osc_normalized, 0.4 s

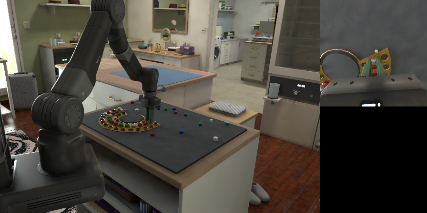R 485 299 31, 0 -1 -100, 39 -92 1, 14. Base. Camera 41 -846 533, 38 86 -33, 92 -39 2

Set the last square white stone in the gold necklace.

[0.005, -0.004, 0.022, 0.010, 0.001, 0.000, 0.47, 0.000, 0.000, 0.000]
